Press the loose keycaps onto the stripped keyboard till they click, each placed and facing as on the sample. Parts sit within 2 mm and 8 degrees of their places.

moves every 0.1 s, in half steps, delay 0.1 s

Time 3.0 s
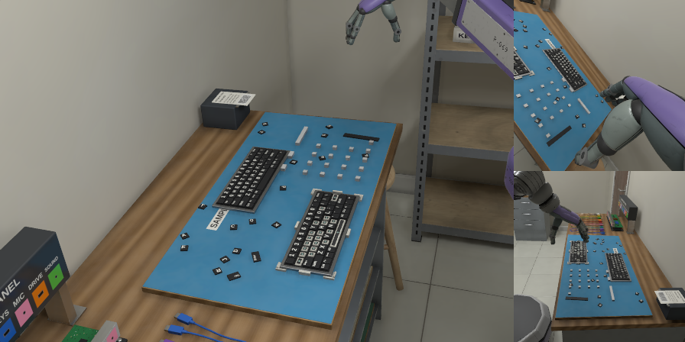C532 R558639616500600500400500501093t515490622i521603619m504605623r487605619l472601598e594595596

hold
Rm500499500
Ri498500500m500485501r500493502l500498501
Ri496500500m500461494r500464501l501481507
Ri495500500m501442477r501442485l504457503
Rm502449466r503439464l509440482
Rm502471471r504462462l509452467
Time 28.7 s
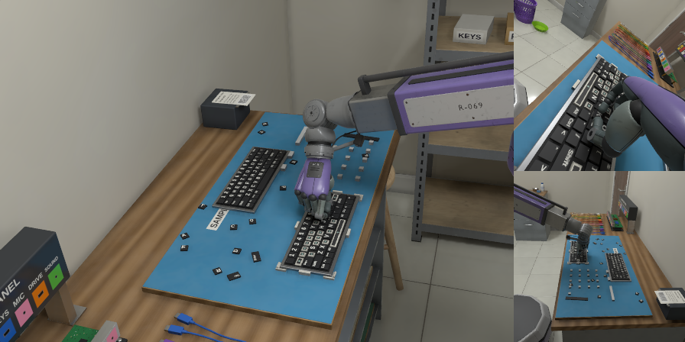C532 R519710529509600497465500406000t518535604i519559604m507532570r492529564l483531557e540652545

hold
R501498498501500498500t499502499i500497499r500500499l501500500
R501498498504500498500t500500501i500499500r500500501l500500501
Rt500499500i500501500r499500500l500500501
Rr500500499l500500501
R502496501t500498499i499502500m500500501r500501500
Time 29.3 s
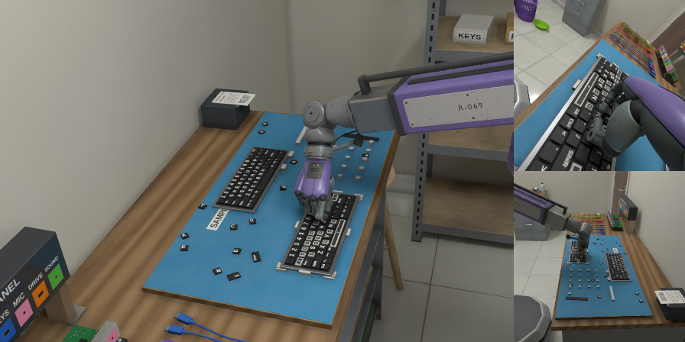C532 R519710529509600498466502406000t518534605i519560605m507532570r492529565l483531557e540651544

R503490502500502500500t500495500i499505501m500502505r500501506l500501504
R508482516500508500500t500492500i499508501m500502507r499501507l500500508
R517476533500516500500t500493501i499508501m500500509r499500504l500501510
R531478562500530503500t499496500m499502509r499501507
R542486583502542504500i500502500m499502505l499501504
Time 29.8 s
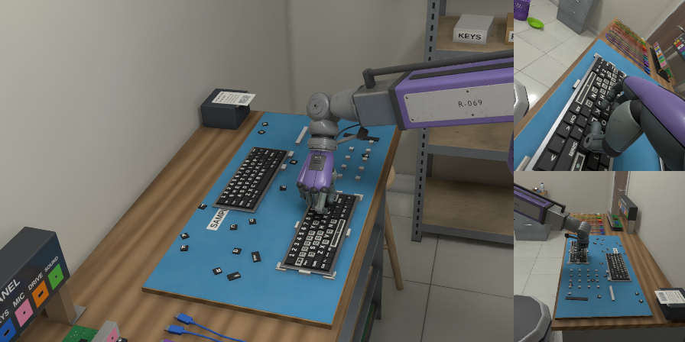C532 R521706533509600498459502409010t518526605i517568606m507534579r491530572l482531565e543649547

R550494599502550504500m500501503r500501503
R554498607502554504500m500501504r500501502l500501502
R554500610503556502500m500501504l501500503
R556500611505556504500
R556500611506556502500
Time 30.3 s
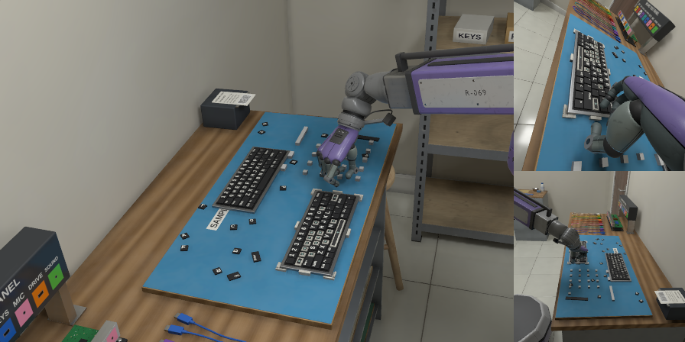C532 R533705558504600496424500435012t517526604i518570606m506536586r491531578l482532569e563647561

R555500608506556502500l500500501
R554500610504556501500
R553502609506554502500
R548504598506548502500
R542506583504542501500
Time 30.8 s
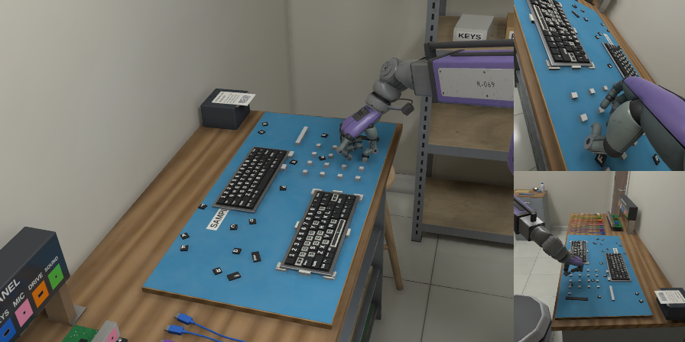C532 R546705584500600498403500475012t517526604i518570606m506536586r491531579l482532570e581647574

R532508563503534500500
R521510544504524498500
R512508524504514498500
hold
hold
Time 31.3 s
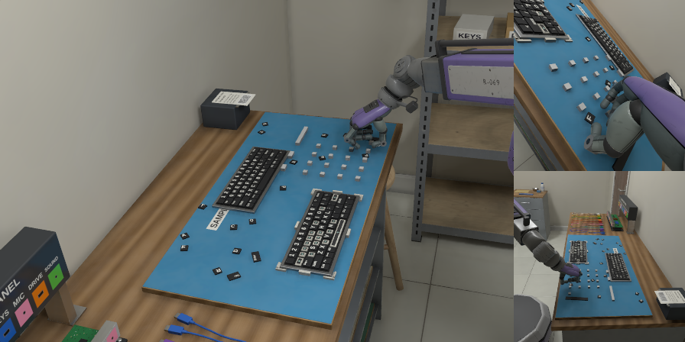C532 R552707597500600500400500497012t517526604i518570606m506536586r491531579l482532570e589649580

hold
hold
hold
R498498499
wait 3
R500516493t500504499i500496499
R499530489t500505500i500495499
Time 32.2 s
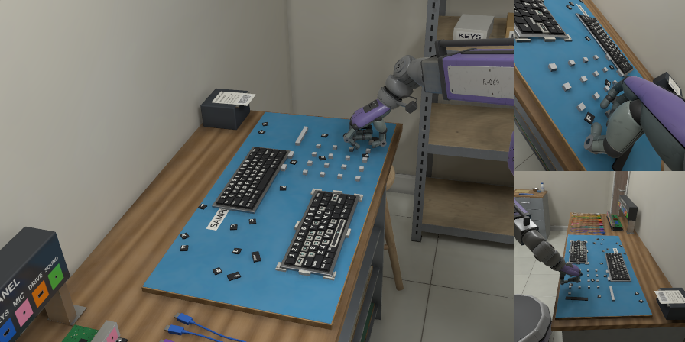C532 R552707596500600500400500497012t517526604i518570606m506536586r491531579l482532570e589649579

R499532489i500495499
R499522494i501495499
R500512497t501502500i501495499
Ri501495499
Rt500503500i500496500
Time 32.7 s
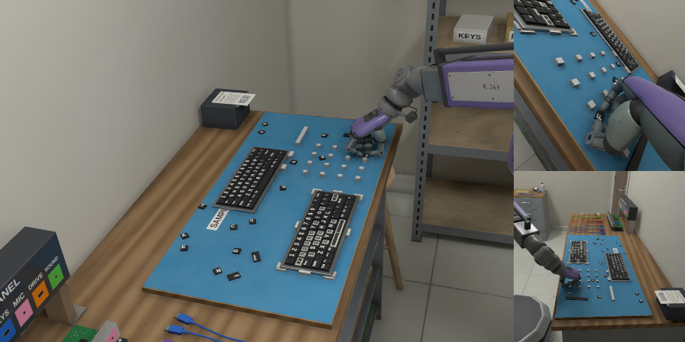C532 R552713595500600500400500497002t518531604i519562604m506536586r491531579l482532570e589654578

R500500500t500503500i501496500
Ri501496499
Rt500501499i500498499r500500499
Rt500503498i500497498m500499496r500499496l501500497
R500500500m500498496l501499496
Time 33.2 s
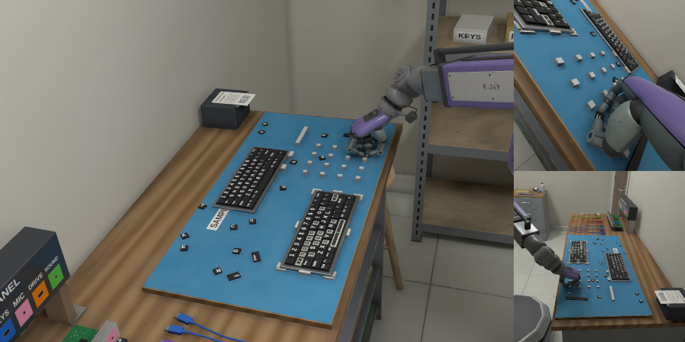C532 R552713595500600500400500497000t518533604i519558604m506536586r491531578l482532570e589654578

R500494500t501504498i501496498m500498496r500499496
R500486500t500504498i501494498m500498496r500499496l501499496
R500476500t500504497i501494497m500498496r500499496l501500496
R498472499m500499496r500499496
R498480499m500499496r500499496l501500496
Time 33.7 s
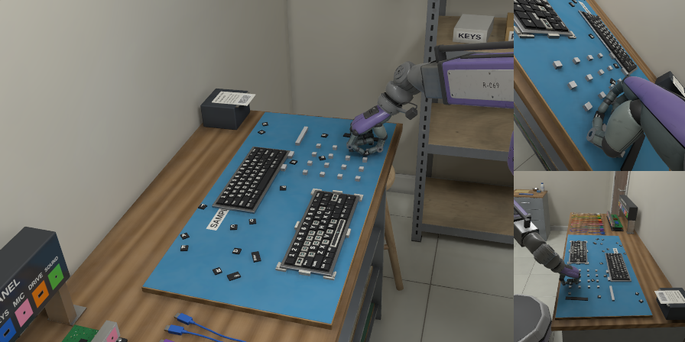C532 R552710595500600500400500497000t518534605i519559604m507533580r491530573l483531563e589652578

Rm500499496r500499496l501500496
Rm500499496r500499496
Rm500499496r500499496l500500497
Rm500500496r500500496
R491494495499508502500
R473482492499518502500m500500497r500500497
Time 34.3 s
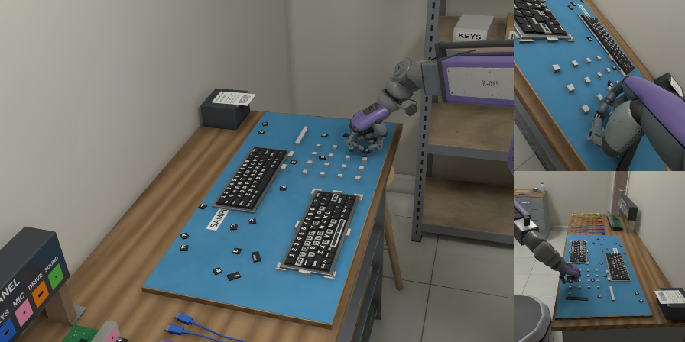C532 R551708595500600500400500497000t519534605i519559604m507532573r492528567l483531557e589650578

R445478483499536502500
R415486472498556499500
R395496457497570500500
R386498442497576500500
R391498429498574503500
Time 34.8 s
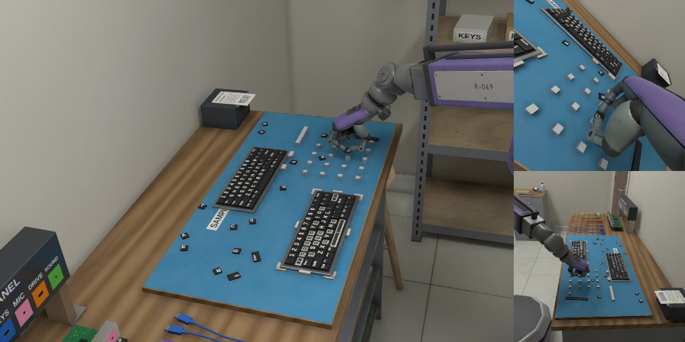C532 R537705590500600498405501531000t519534605i519559604m507532570r492528565l483531556e577647566

R402498417499570504500
R415498407499568504500
R427498395499568504500
R440498388499568504500
R456498380499568504500
